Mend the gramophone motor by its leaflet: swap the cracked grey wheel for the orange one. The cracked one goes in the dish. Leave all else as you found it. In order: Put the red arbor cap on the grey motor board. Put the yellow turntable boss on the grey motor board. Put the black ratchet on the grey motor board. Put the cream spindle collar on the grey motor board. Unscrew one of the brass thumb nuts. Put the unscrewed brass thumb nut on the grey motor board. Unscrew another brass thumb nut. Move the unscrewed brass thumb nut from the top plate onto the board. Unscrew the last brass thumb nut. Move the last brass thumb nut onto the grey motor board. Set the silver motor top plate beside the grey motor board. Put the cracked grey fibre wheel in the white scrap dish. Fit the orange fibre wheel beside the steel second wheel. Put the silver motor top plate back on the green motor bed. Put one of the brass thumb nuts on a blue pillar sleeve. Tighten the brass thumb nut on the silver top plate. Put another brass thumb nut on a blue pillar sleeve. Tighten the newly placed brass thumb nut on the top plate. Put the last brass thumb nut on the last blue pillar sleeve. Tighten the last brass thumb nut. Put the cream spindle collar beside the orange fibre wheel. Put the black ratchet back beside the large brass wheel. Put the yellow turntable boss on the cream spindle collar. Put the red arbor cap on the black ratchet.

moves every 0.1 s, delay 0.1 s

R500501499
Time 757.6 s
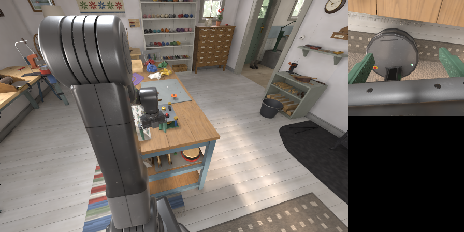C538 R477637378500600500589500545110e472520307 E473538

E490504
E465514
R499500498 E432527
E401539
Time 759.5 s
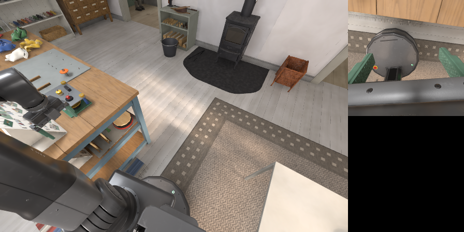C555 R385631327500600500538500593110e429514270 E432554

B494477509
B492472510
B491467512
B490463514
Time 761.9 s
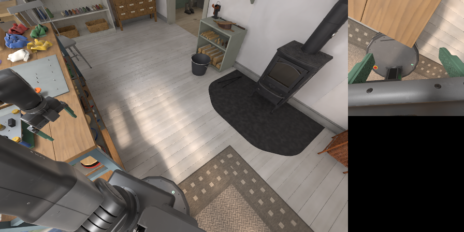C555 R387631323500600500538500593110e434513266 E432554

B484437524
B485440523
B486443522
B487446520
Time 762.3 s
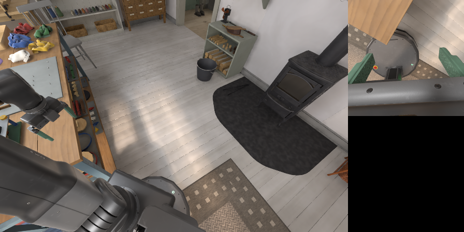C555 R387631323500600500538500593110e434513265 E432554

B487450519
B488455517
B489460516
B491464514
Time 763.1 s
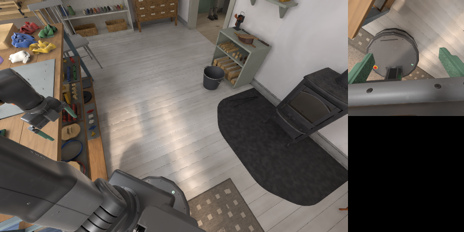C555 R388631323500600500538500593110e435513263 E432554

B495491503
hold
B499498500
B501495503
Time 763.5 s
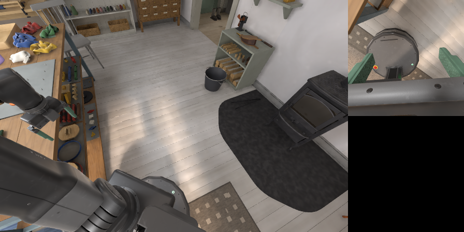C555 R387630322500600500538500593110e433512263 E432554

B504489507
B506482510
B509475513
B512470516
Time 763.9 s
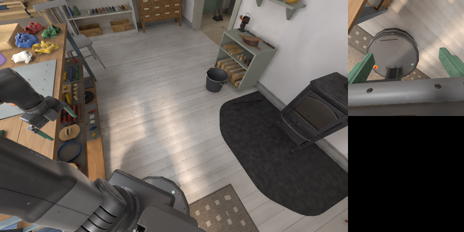C555 R387630323500600500538500593110e433512265 E432554

B514465519
B514461522
B515457525
B517453527
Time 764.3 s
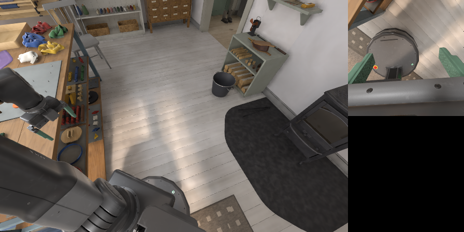C555 R387630323500600500538500593110e433512265 E432554

B519449529
B520445531
B521442534
B522439536
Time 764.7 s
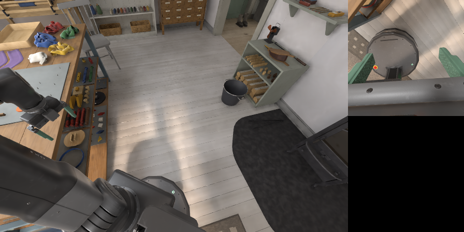C555 R387630323500600500538500593110e432512266 E432554

B523436537
B523435537
B525433539
B526430540
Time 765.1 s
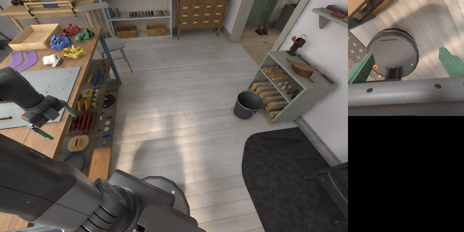C555 R385629326500600500538500593110e428513273 E432554

B527429541
B526429541
B526430541
B526430540
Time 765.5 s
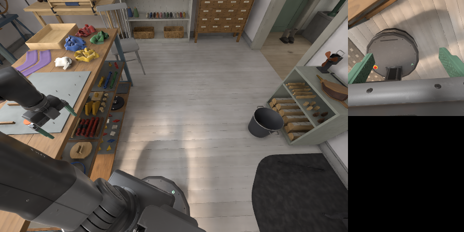C555 R385630327500600500538500593110e428513273 E432554

B526430540
B525431540
B525434539
B524436537
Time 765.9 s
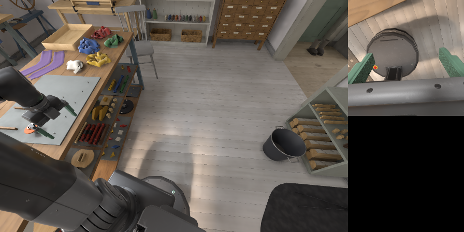C555 R385630326500600500538500593110e428513272 E432554

B523438535
B521441534
B520444532
B519448530
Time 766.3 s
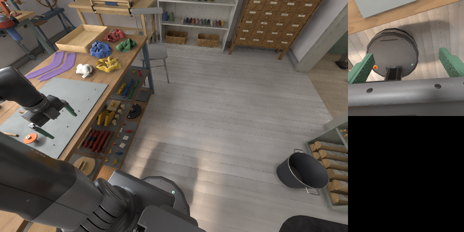C555 R385630326500600500538500593110e428513272 E432554

B517451528
B516456526
B514460523
B512465520
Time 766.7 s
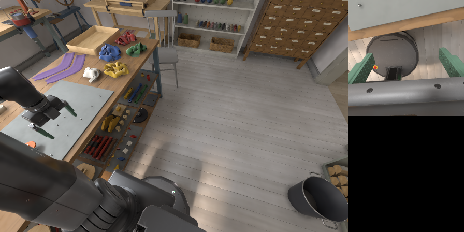C555 R385630326500600500538500593110e428513271 E432554

B510470517
B509476514
B507481511
B505486508
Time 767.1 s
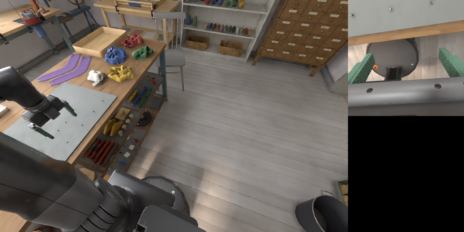C555 R385630326500600500538500593110e429513270 E432554

B502492505
hold
hold
hold
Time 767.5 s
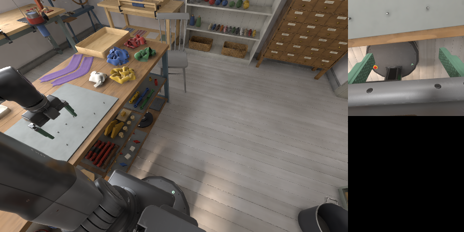C555 R385630326500600500538500593110e429513269 E432554

hold
hold
E509498
E532494
E564488
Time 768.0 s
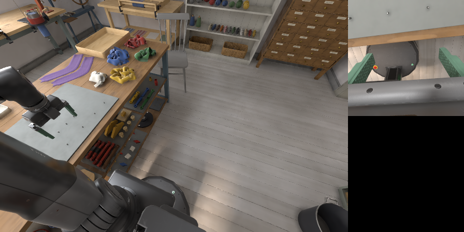C554 R387630329500600500540500592110e429513271 E433554

E598482
E625477
E644474
E651473
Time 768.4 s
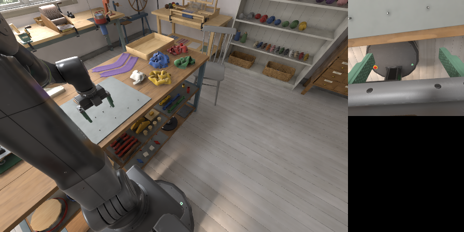C550 R436631366500600500573500568110e452514296 E457549

E647474
E631477
E605481
E571487
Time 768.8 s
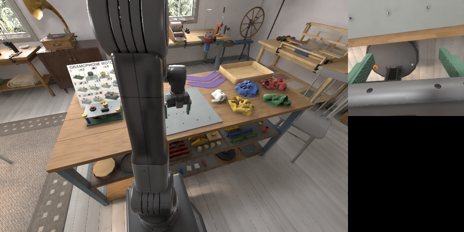C544 R527634379500600500599500514110e499517312 E492543

hold
hold
hold
hold
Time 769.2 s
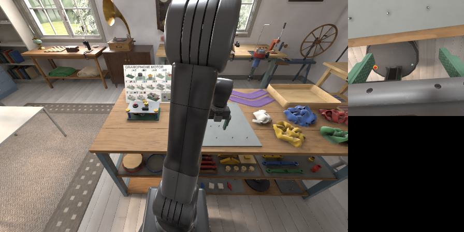C542 R554634372500600500600500496110e515517312 E502541

hold
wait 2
R494498503
R487496508
R475495515
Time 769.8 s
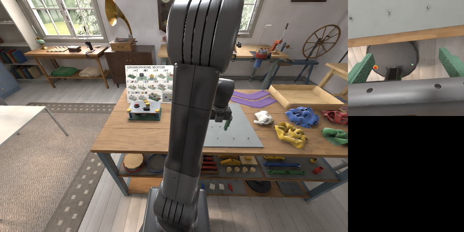C542 R553634372500600500600500495110e514517312 E503541

R465496522
R458497526
R455498528
R454498528
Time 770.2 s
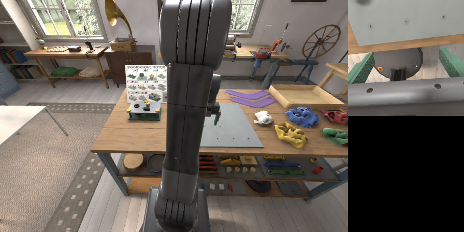C542 R538633382500600500600500495110e509518315 E503541

R455498528500500501460
R455498528500500501460
R455499529500499500460
R455499529
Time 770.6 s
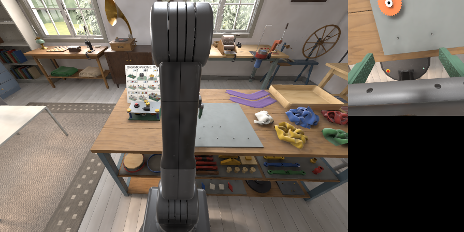C542 R518632394500600499600500495110e503520322 E503541

R455499528501500501460
R455499528501500501460
R455500528500500501465
R455500528
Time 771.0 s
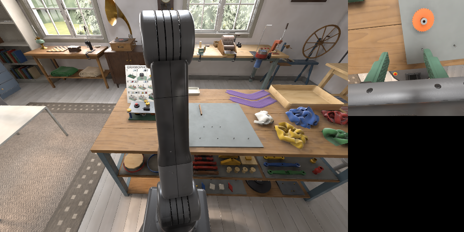C542 R499632407500600500600499496037e496524330 E503541

R455499528
R455499528501499500500
R456499528
R456499528
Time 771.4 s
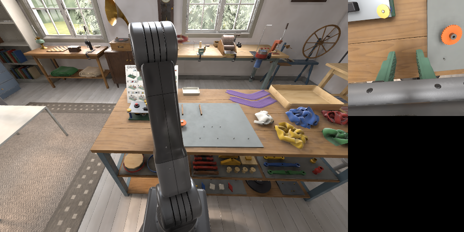C542 R480632420501600500600499497033e487530340 E503541

R456499528
R456499528
R456499528
R455500527
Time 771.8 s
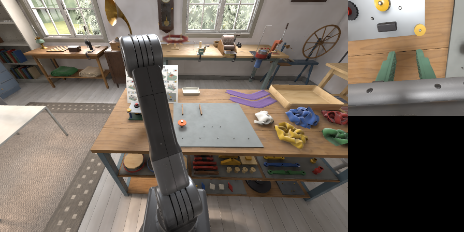C542 R461631432501600500600499497033e477539349 E503541

R456500527
R458499527
R462499524
R473500517
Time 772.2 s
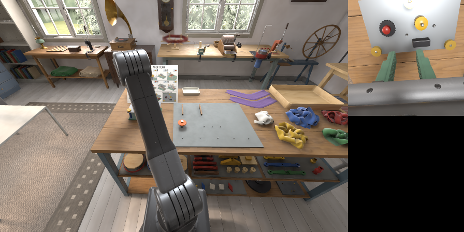C542 R442632444501600500600499497033e467553359 E503541

R483499511
R493498505
R498499501500499501500
R501499499
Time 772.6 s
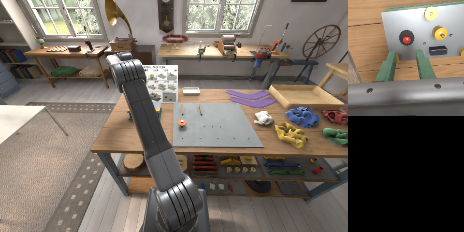C542 R435632448500600500600499497033e464557361 E503541

hold
hold
hold
R501498498
R502498498
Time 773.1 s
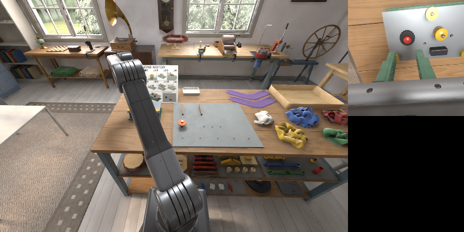C542 R435632448500600500600500497033e464557361 E503541

hold
hold
hold
R501505499
R501513499
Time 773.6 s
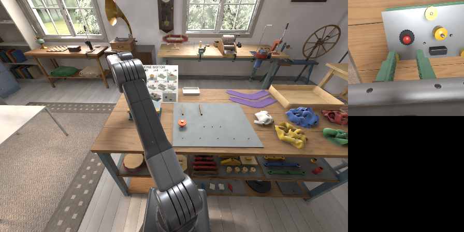C542 R436632448500600500600500497033e465557361 E503541

R502525499
R502535500
R502537500
R502532499501500500500
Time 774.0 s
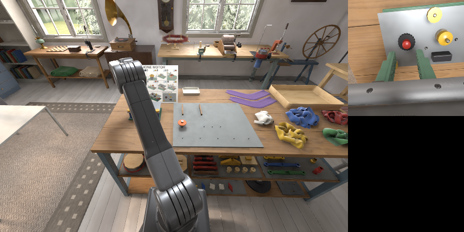C542 R436644448500600499600500497033e463561364 E503541

R502522498
R501514499
hold
hold
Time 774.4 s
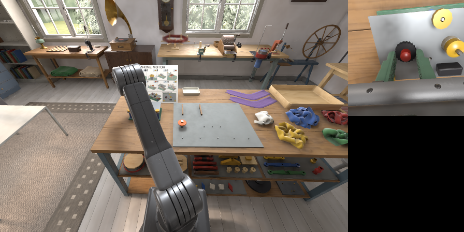C542 R436653448500600500600500497033e463563365 E503541

R501499499
R501499499500500500467
hold
hold
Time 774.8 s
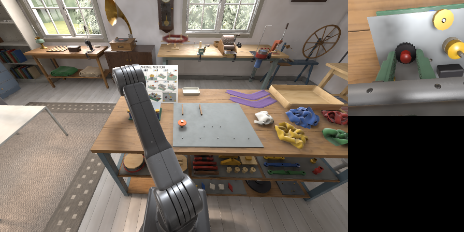C542 R436653448500600500600500497033e463563365 E503541

hold
hold
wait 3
R501495499
R501491499
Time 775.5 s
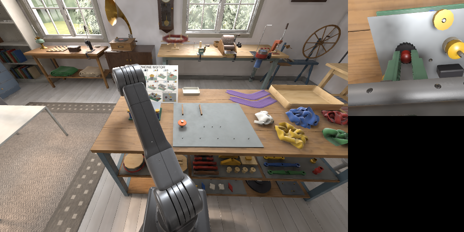C542 R436653448500600500600500497017e463563365 E503541

R501487499
R502487498
R506486495
R513484489
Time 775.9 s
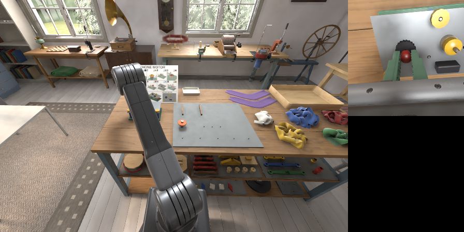C542 R437648448500600500600500497017e464560363 E503541

R525485480
R536488472
R542492468
R543495467
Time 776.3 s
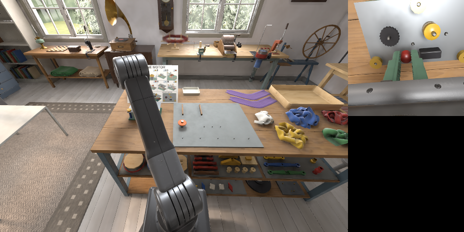C542 R448643439500600500600500498017e472546355 E503541

R543496466
R544497466
R544498466
R544499466
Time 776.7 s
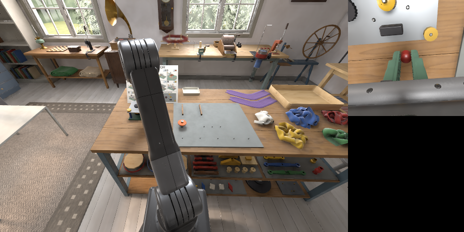C542 R466642425500600500600500497017e482535345 E503541

R543499466
R543499466
R544500466
R544501466
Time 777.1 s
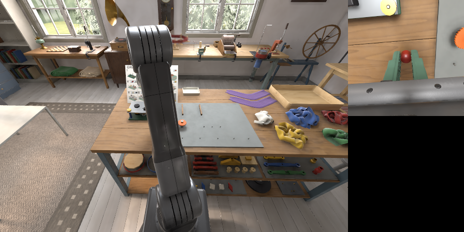C542 R485642411500600500600500497017e491527335 E503541

R543503467
R542507467
R541512468
R539518469
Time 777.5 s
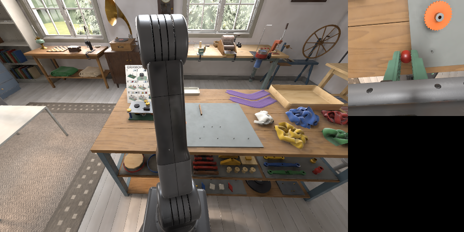C542 R503645397500600500600500497017e499523329 E503541

R533526474
R525532480
R514528489
R506519495
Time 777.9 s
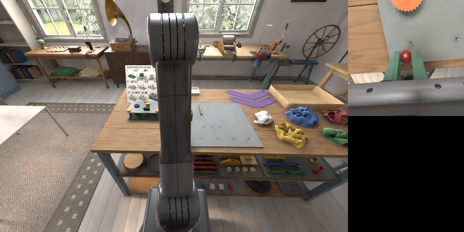C542 R515656387500600500600500498017e503525333 E503541

R501509498
R500503499
hold
hold
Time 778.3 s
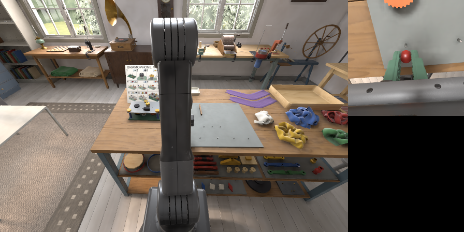C542 R516660387500600500600500497017e503526335 E503541

R500499499
hold
R499499499
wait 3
R500506499
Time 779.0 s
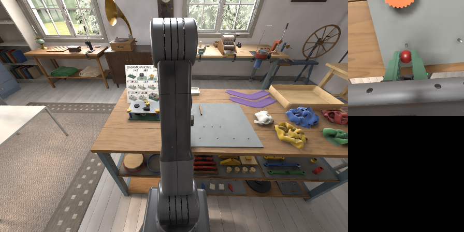C542 R516660387500600500600500497017e503526335 E503541

R501512499
R501517500
R500518500
R500515499
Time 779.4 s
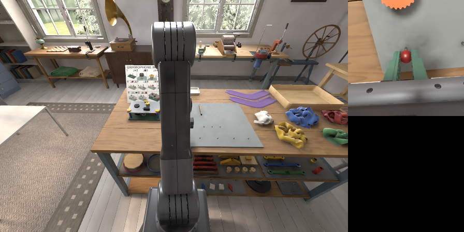C542 R516667387500600500600500497017e502529341 E503541

R500510499
R500507499
R500507499
hold
